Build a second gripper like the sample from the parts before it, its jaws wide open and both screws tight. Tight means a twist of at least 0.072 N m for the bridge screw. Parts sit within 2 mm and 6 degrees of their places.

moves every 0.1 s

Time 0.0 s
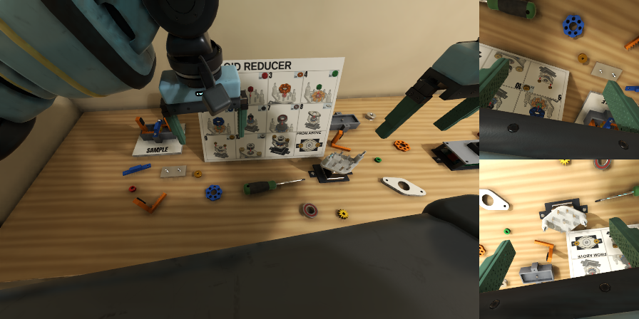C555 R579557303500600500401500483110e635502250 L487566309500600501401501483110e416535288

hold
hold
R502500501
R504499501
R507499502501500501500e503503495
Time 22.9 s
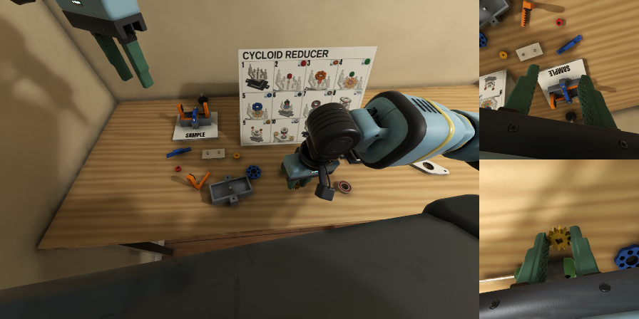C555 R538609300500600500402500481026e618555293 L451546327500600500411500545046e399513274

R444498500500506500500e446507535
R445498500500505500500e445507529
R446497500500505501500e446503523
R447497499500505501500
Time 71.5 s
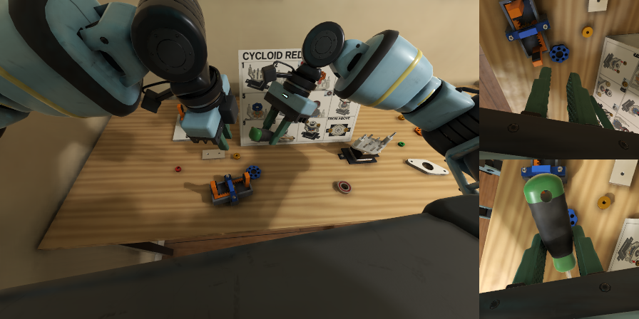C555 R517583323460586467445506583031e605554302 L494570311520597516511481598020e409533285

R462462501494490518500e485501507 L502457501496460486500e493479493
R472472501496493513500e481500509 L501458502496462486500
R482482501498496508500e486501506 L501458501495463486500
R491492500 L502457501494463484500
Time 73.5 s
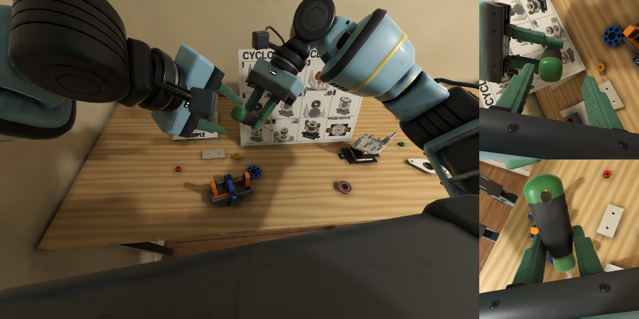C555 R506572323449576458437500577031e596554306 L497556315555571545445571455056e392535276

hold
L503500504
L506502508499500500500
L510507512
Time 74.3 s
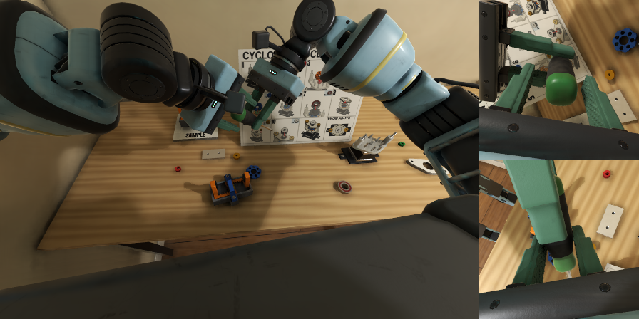C555 R506572323449576458437500577031e596554306 L505564323555571544445570454056e400539281

L507509506
L503505503
hold
hold
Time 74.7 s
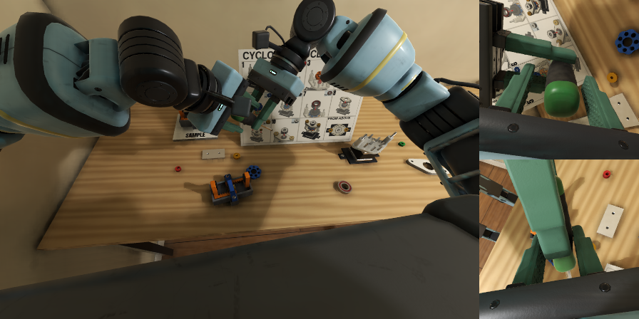C555 R506572323449576458437500577031e596554306 L506566325555571544445570454056e402540282

L500499500500500500460
L500499500500500500460
L500500500500500500460
L500500499500500500464
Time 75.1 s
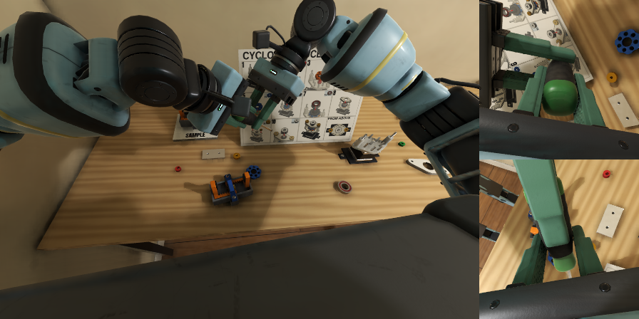C555 R506572323449576458437500577031e596554306 L506566324555571544445570454029e402540282

hold
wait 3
R499500500500500500525 L500500500500500500500
hold
hold
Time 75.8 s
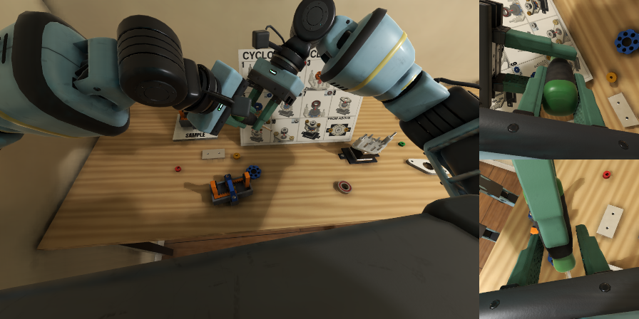C555 R505572323449575458437500577046e596554306 L506565324555571544445570454029e402540282

hold
hold
hold
R502499501500500500524
R504495503
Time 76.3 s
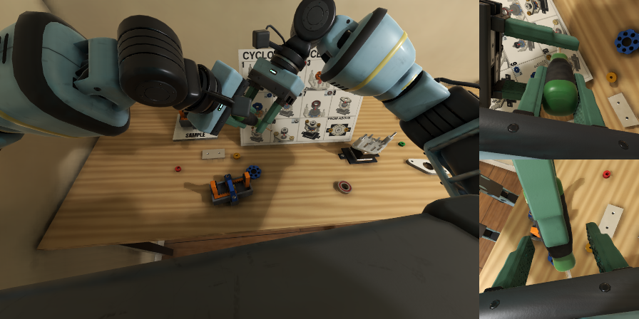C555 R506572323449575458437500577068e596554306 L506565324555571544445570454029e402540282

R507490505
R511484508
R511483509
R508487507
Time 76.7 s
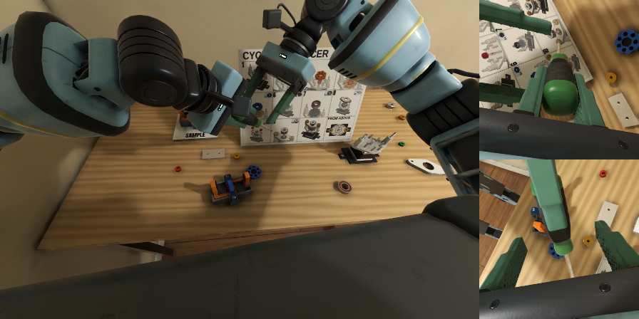C555 R510565327449575458437500578080e597551306 L506565324555571544445570454029e402540282

R504493504
R502497501
hold
hold
hold
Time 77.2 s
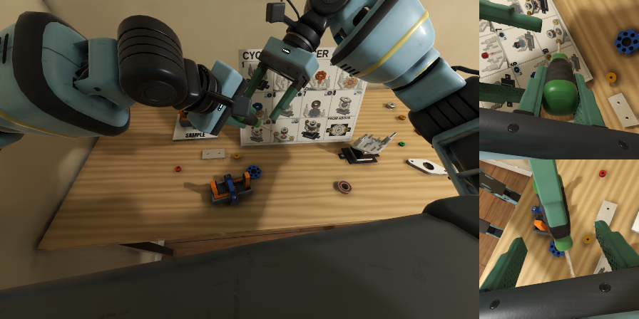C555 R511564327449576458437500577080e597550306 L506566324555572544445570454029e402540282

L498493498495497502500
R500501500 L496486496490492504500
R502507498500501500500 L493476492483487507500e516466504
R504515495500503500500 L488471488477482510500
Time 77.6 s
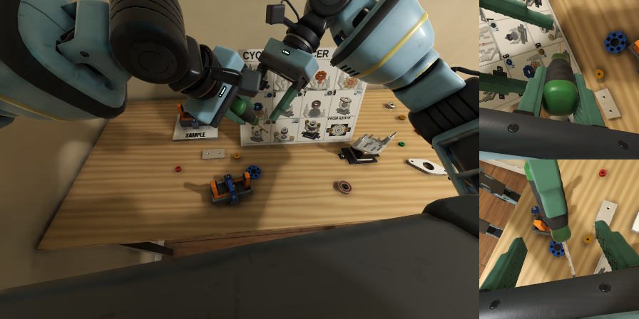C555 R511565327449576459437500578080e597551306 L504560323545581538448558438029e406532283

R507527491501505499500 L485476483474478513500
R510538488501507498500 L483488479475476515500
R511545486501508498500 L482504479477475516500
R512548484501509499500 L482519480479475517500
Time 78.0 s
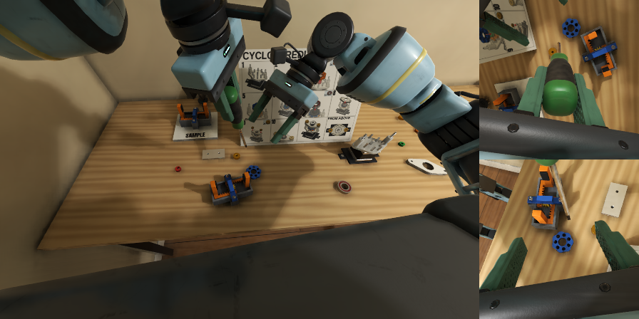C555 R514578323447577464444500583080e607558300 L498554315521596518463525410029e415520285

R512547483500509499500e528516478 L486528485484481514500
R510544482500510499500e525512479 L491529490490487510500
R500537479501511498500 L495523495495493506500
R489529476501511498500 L498513498499498502500
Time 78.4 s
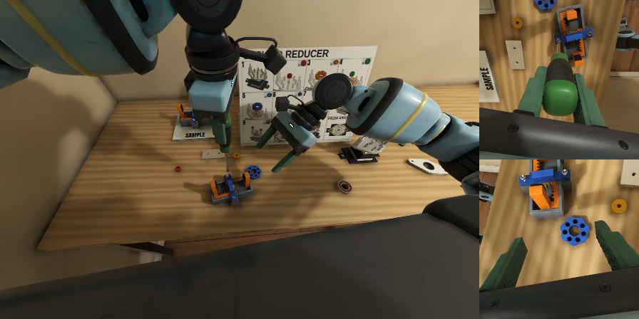C555 R518599313444578474458500591080e617564291 L492566309500600500487500401029e419522286

R482521477501510499500 L500506499
R479517480500509500500 L500502500
R483513487500506500500
R491510493
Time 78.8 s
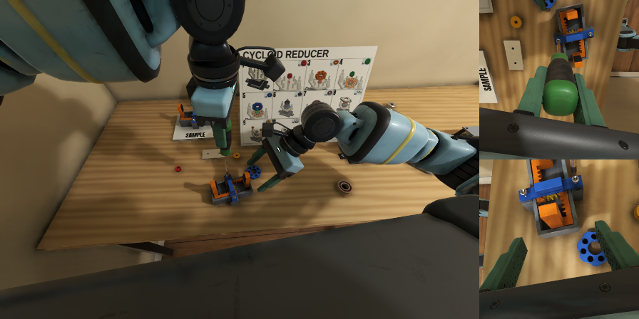C555 R511606305441579481470500595080e616568291 L493567309500600500487500401029e419523287

R496505497
hold
hold
hold
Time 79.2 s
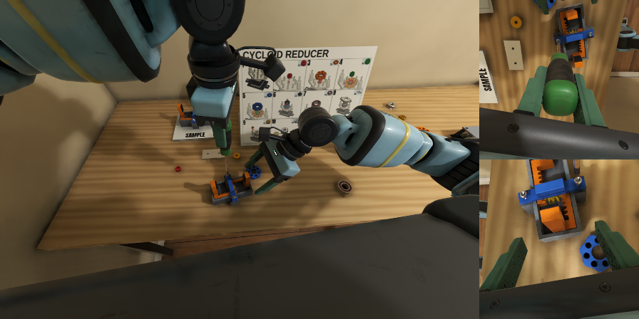C555 R509608304441579482470500596080e615569291 L493567309500600500487500401029e419523287

R497505500
R494510499
R490515497
R488517496500499500500
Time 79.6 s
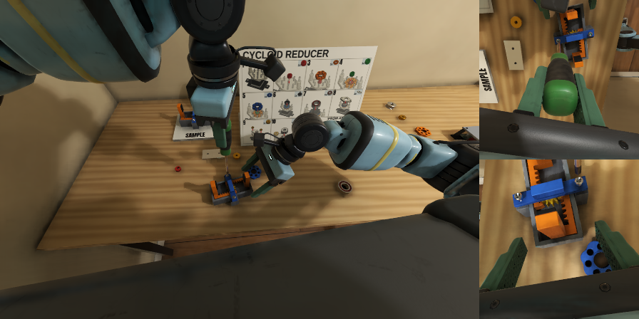C555 R506613303441579482470500595080e613571292 L493567309500600500487500401029e419523287

R489514496
R492511498
R496506498
hold
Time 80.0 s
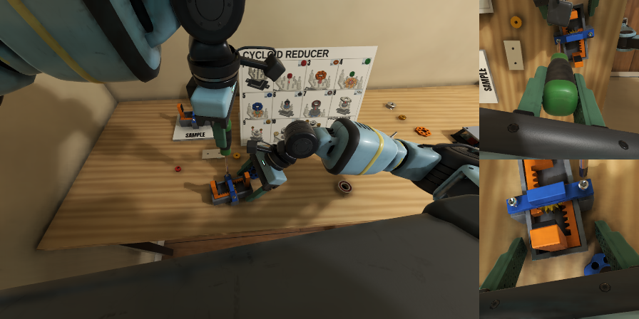C555 R503617302441579481469500595080e610575292 L493567309500600500487500401029e419523287

hold
R500500500500500500460
R500500500500500500460
R500500500500500500460
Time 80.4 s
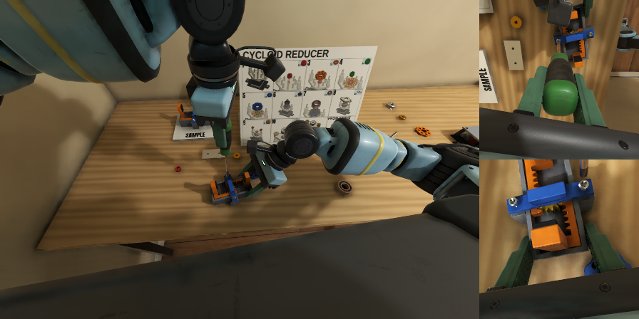C555 R503617302441579481470500595056e610575292 L493567309500600500487500401029e419523287

R500500500500500500460
R500500500500500500490
R500500500500500500490
R500500500500500500490
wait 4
L500505500
L501509500
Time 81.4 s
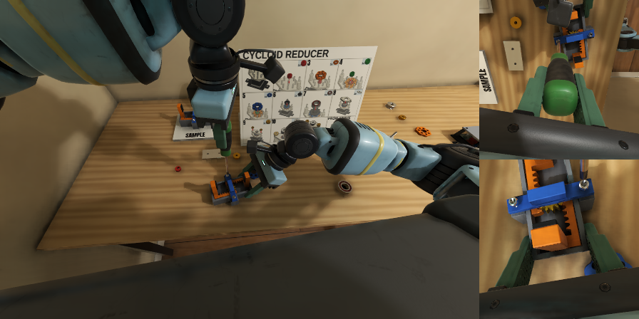C555 R503617302441579481470500595056e610575292 L493569309500600500486500401029e419523287

L501510500
L500509500500502500500e499501500
L500505500500514500500
L500504500499529499500
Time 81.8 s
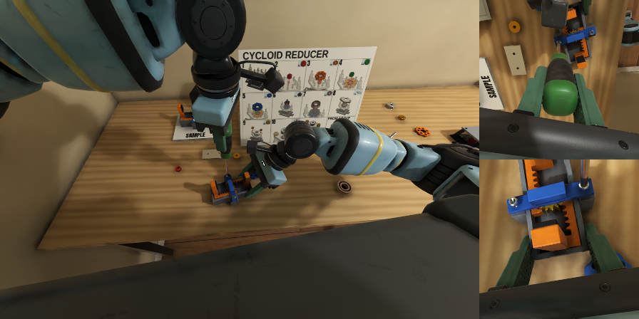C555 R503617302441579481470500595056e610575293 L493571310499600501472501404029e419524287

L499504500499543499500
L499504500499552499500
L499504500499557499500e498509501
L499503500499558500500e500506502
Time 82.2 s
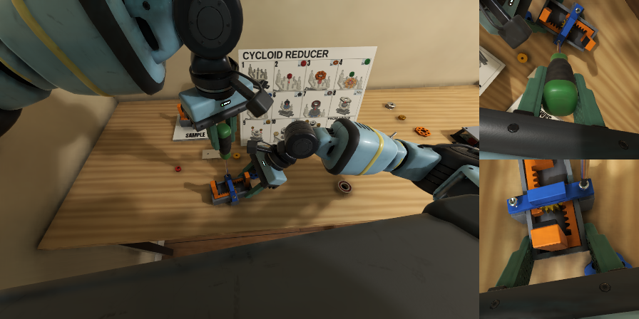C555 R503617302441579481470500595056e610575292 L492571310500600501418500442029e419528288

L499503500499557500500
L499503501499557500500
L499503501499558500500
L499503501499558500500e500507501
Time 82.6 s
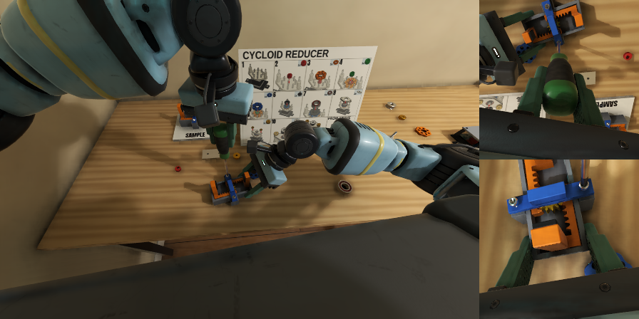C555 R503617302441579481470500595056e610575292 L492571310500600500406500534029e419531288

L499503501500557500500
L499503501500557500500
L500503502500558500500e501506501
L500503502500558500500
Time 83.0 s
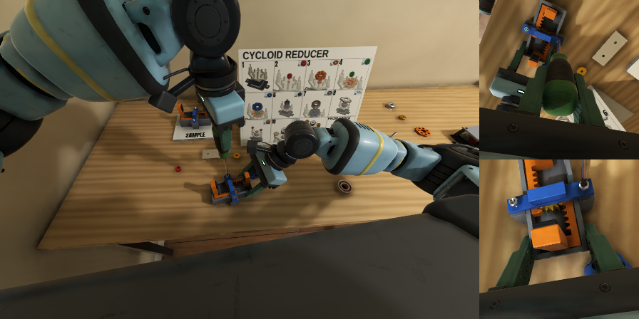C555 R503617302441579481470500595056e610575292 L492571310501600499465501594029e419534289

L500503501500557500500
L501503501501557500500e502504501
L501503501501558500500
L501503502501558500500
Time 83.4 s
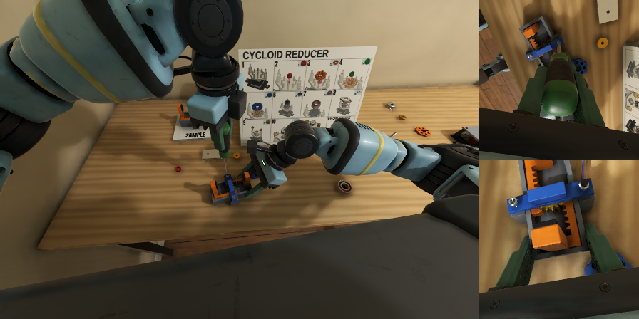C555 R503617302441579481470500595056e610575292 L492571310500600499548500588029e421535289

L501503502500557500500e502505501
L501503501500557499500e500500500
L501503500501557499500e496491498
L501503500501556499500
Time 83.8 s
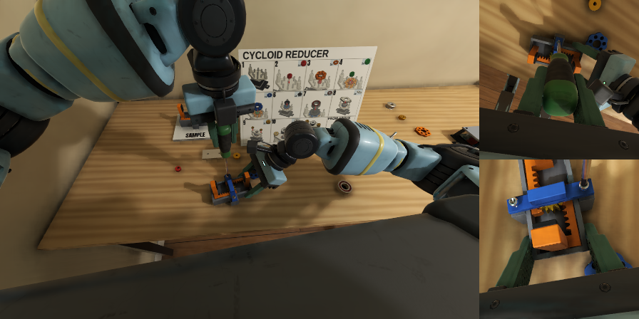C555 R503617302441579481470500595056e610575292 L493571310499600499598501521029e421534289

L501504501500555499500e499503500
L501503501500556499500e498506500
L501504500500557499500
L501504499501557498500e498504500
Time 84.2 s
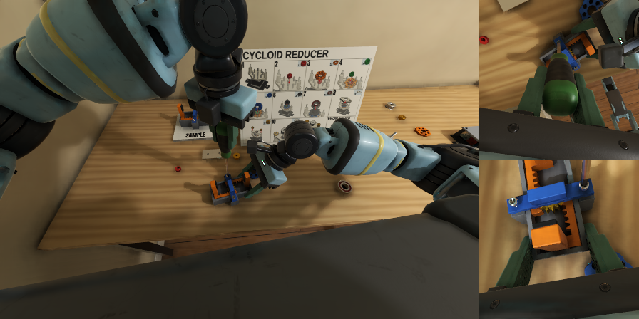C555 R503617302441579481470500595056e610575292 L493571310499600499587501451029e422536290

L500504499500549498500e495493498
L500504500500539499500e496492498
L501504500500523499500e497498499
L501504500500509499500
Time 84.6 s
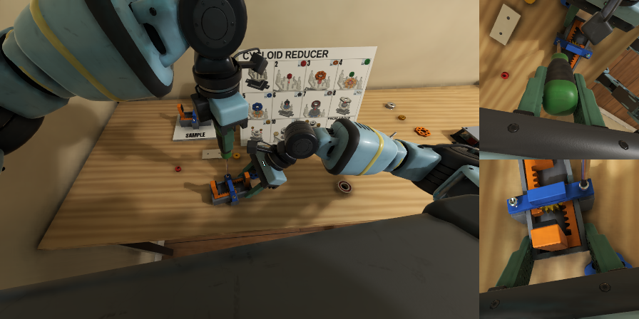C555 R503617302441579481470500595056e610575292 L493571310499600500546501411029e421532289

hold
hold
L500499501
L500496501500497499500
L500494501500485499500
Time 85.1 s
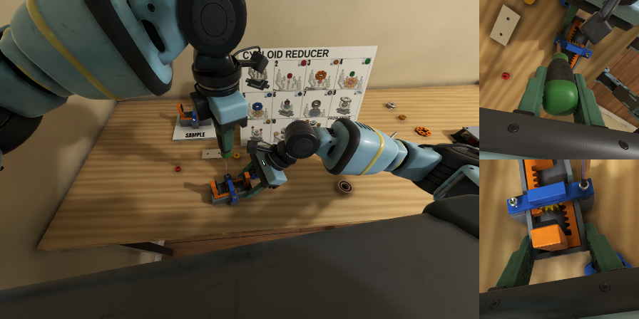C555 R503617302441579481470500595056e610575292 L493570310500600500546500411029e421532289

L500494500500471500500
L500497500500457500500
L500499501500448500500e500493499
L500500501500444501500
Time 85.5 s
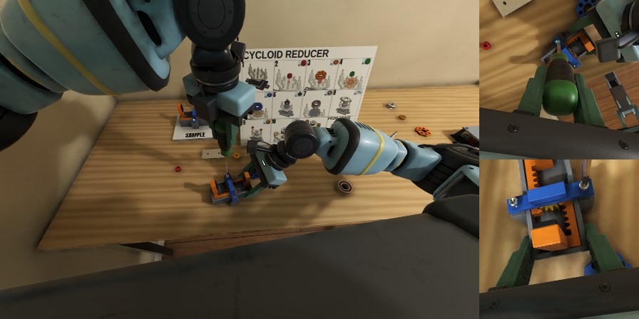C555 R503617302441579481470500595056e610575292 L493569310500600500588500453029e420530288

L500500501501442501500e499492499
L500500501501442501500
L499499501500442500500e499491498
L499500500500442500500
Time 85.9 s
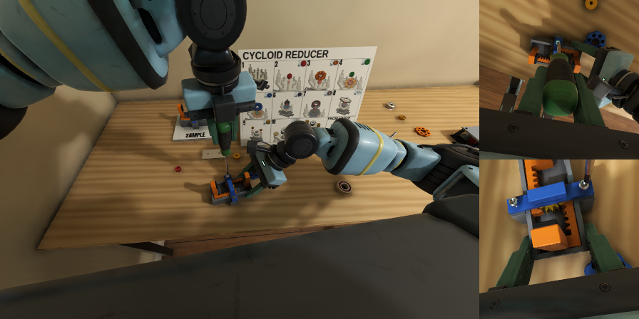C555 R503617302441579481470500595056e610575292 L493570311500600500593500537029e420527288

L498500500500442500500e498489497
L498500500500443501500
L499499500500443501500
L500499499500442500500
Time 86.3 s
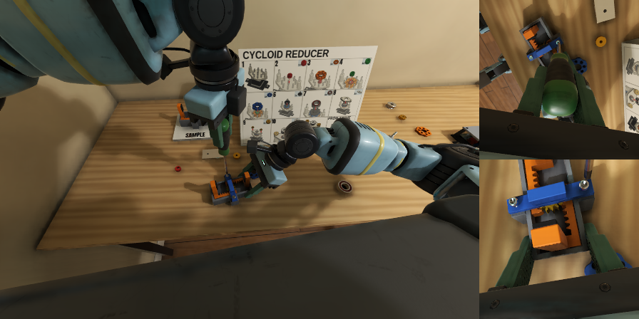C555 R503617302441579481470500595056e610575292 L492569310500600500532500595029e419523287

L499500499500442500500e499490497
L499500499500442500500
L499500499500442501500e499488496
L499500499500442501500
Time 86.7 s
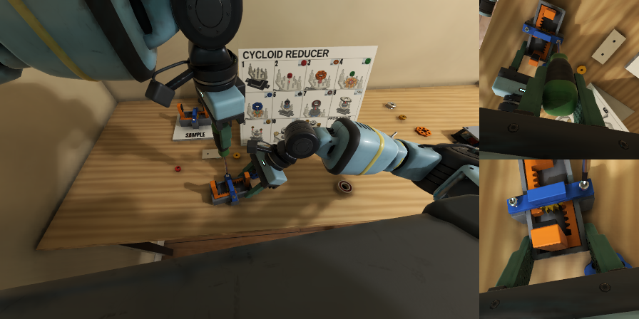C555 R503617302441579481470500595056e610575292 L492569310500600500447500585029e419519285

L500499499501442500500
L500500498500442500500e500488496
L501500499500443500500
L501500499500443501500e502486495
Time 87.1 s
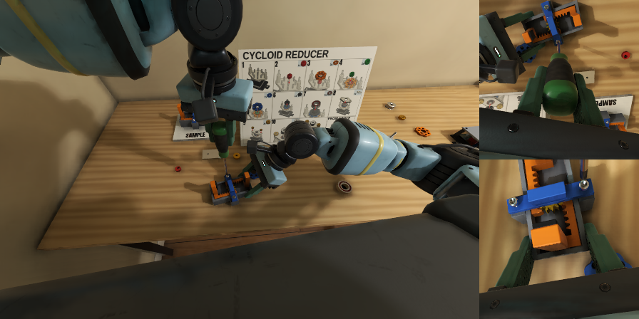C555 R503617302441579481469500595056e610575292 L492569310500600500401500514029e419514284

L501500499500444501500
L501499499500451500500
L501499500500463500500e502490496
L500500500500479500500
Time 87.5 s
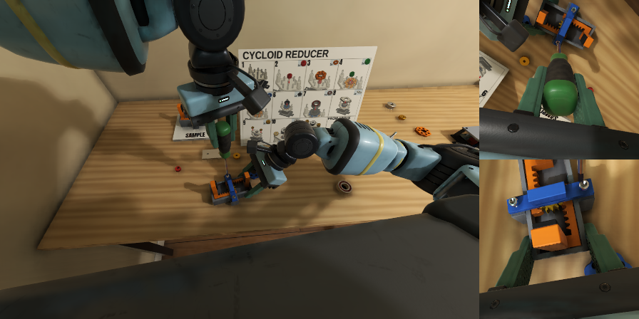C555 R503617302441579481470500595056e610575292 L492569309500600499416500445029e420509282

hold
hold
hold
L500501501
L500503502
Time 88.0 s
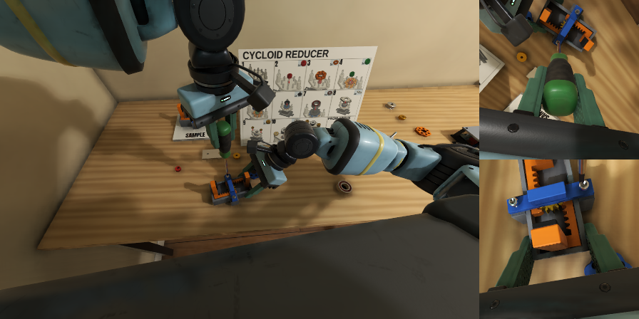C555 R503617302441579481470500595056e610575292 L492569309500600500420500440029e420509282

L500506501
L500508500500502500500
L500505500500514500500
L499504500500529500500
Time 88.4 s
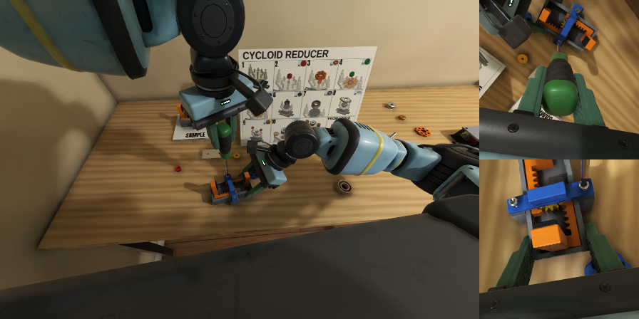C555 R503617302441579481470500595056e610575292 L492571310500600500418500443029e420510283

L499504500500543500500e497511504
L499503501500552500500e497512504
L499503501500556500500
L498503501500557500500e497513504
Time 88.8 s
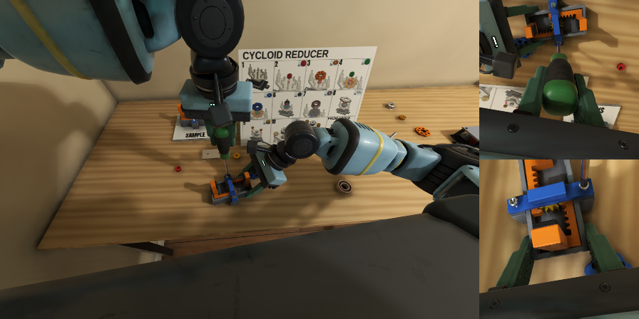C555 R503617302441579481470500595056e610575292 L492571310500600500402500517029e419515284

L498503502500557500500
L499503502500557500500e500512504
L499503502500557500500
L499503502500558500500e500510503
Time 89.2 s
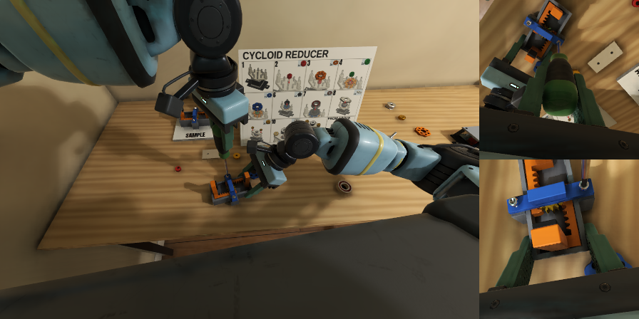C555 R503617302441579481470500595056e610575292 L492571310501600500440501580029e419520286

L499503502500558500500
L500503502501557500500
L500503502501557500500e500508502
L500503502501558500500
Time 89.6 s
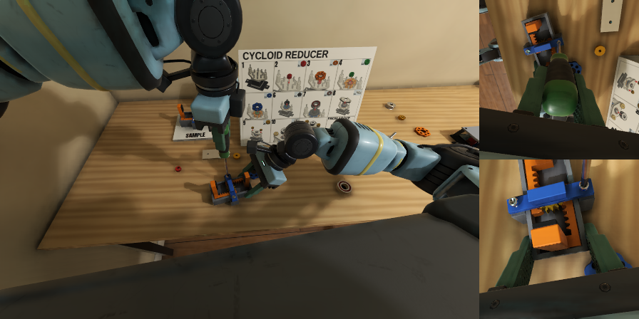C555 R503617302441579481470500595056e610575292 L492572311500600499531501595029e419525287

L500503502501558500500
L500503502501557500500e502507502
L500503501501557499500
L500503501502557499500
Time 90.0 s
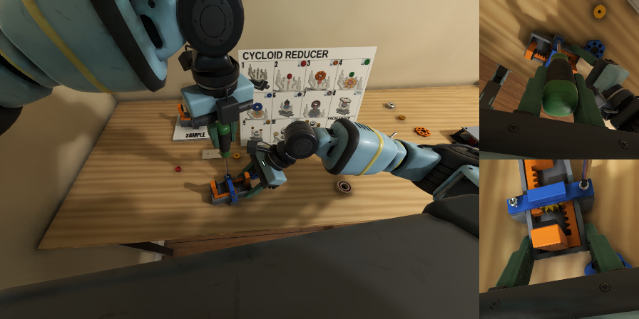C555 R503617302441579481470500595056e610575292 L492571311500600499592500538029e419528288

L501503501501558499500e502507502
L501503501501558500500
L501503500501557499500
L500503500501555499500e500506501
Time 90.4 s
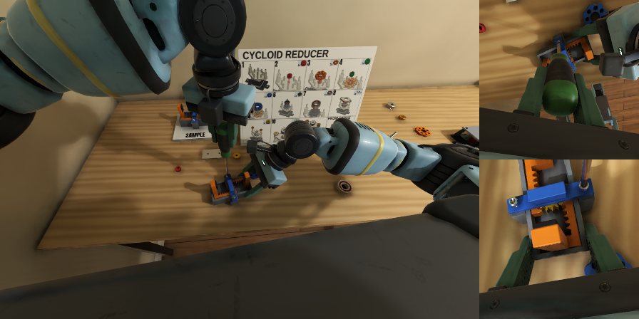C555 R503617302441579481470500595056e610575292 L493571310500600499589500455029e420531289

L500503501501548499500
L500503501501537499500
L500503501501521499500
hold
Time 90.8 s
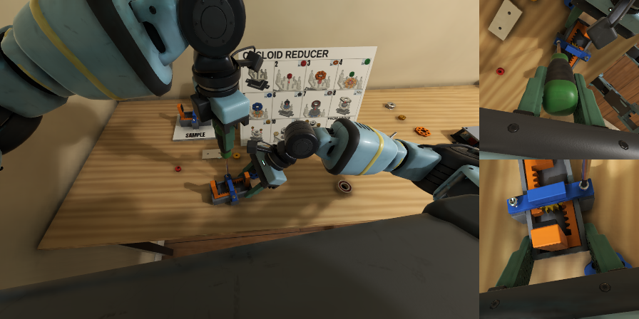C555 R503617302441579481470500595056e610575292 L493571310500600499553500415029e420532289

hold
L500499501
L500495501501498500500
L500493501501486500500
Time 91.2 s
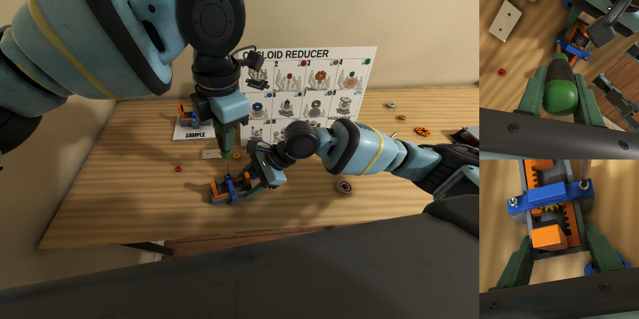C555 R503617302441579481470500595056e610575292 L493571310500600499553500415029e420532289

L500495501501471500500e500492499
L500498501500457500500e498491498
L499499501500447500500
L499499501500443500500
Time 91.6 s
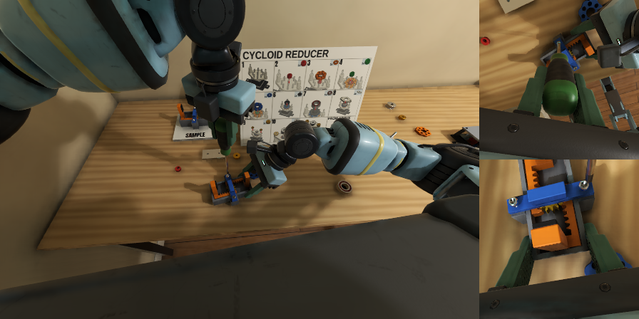C555 R503617302441579481469500595056e610575292 L493569311500600500592500460029e420529288

L499500500500443501500e499492498
L499500500500443501500
L500499500500442500500e499492498
L499500500500442500500
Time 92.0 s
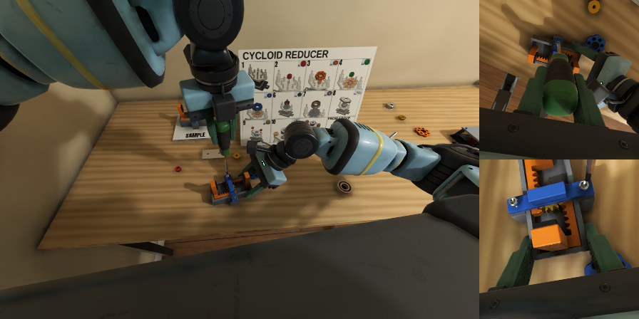C555 R503617302441579481469500595056e610575292 L492569311500600500589500545029e419526287

L499500500500443501500e499489497
L499500500500443501500
L499499499500442501500
L499500499500442500500e499490497
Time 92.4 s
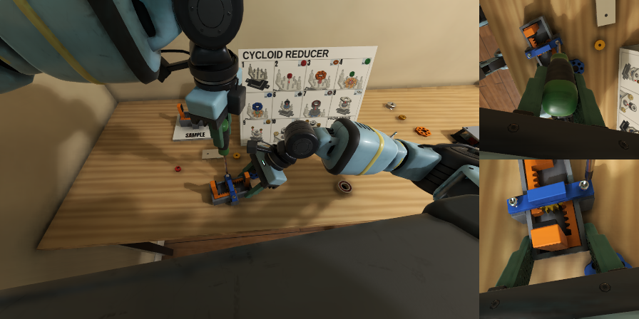C555 R503617302441579481470500595056e610575292 L492569311500600500534500594029e419522286

L499500499501442500500
L500499499500442500500
L500500499500443500500e501487496
L500500499500442501500
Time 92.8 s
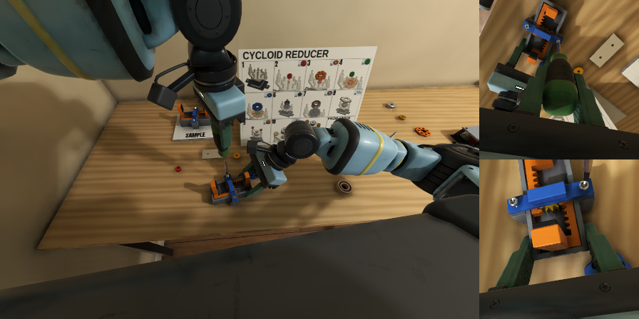C555 R503617302441579481470500595056e610575292 L492569310500600500450500586029e419517285

L500499498500442501500
L501500499500443500500e502488496
L501500499500442500500
L501499499500442500500
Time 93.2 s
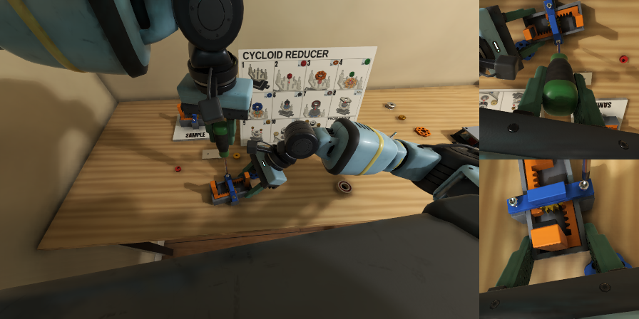C555 R503617302441579481469500595056e610575292 L492569310500600500400500506029e420512283

L501500500500444501500e504485494
L501500500500452501500
L501499500501463500500
L500499500501479500500
